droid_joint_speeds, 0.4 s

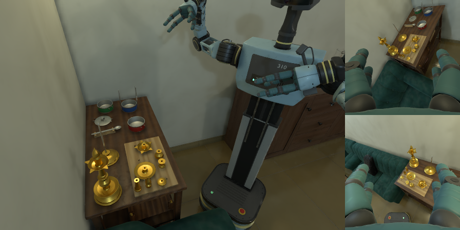R joints 108 126 -37 126 -54 88 -67, 255 -408 655, 86 13 -49, 1 -97 -24, 112, tips 19 -66 131, 19 66 131, -19 66 131, -19 -66 131. L joints 66 39 -27 117 -80 82 -126, 424 47 571, 19 -83 -53, -91 6 -42, 112, tips 19 66 131, 19 -66 131, -19 -66 131, -19 66 131. Torso joints 812. Base. Camera 1025 143 867, -64 -48 -60, -61 79 2

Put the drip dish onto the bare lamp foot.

[0.00, 0.00, 0.03, 0.01, 0.01, 0.01, 0.02, 0.00, 0.000, 0.000, 0.000, 0.000, 0.000, 0.000, 0.000, 0.000, 0.000, 0.000, 0.000, 0.000, -0.01, 0.02, 0.02, 0.02, 0.02, 0.00, 0.00, 0.00, 0.000, 0.000, 0.000, 0.000, 0.000, 0.000, 0.000, 0.000, 0.000, 0.000, 0.000, 0.000, 0.000, 0.119, -0.219, 0.199]
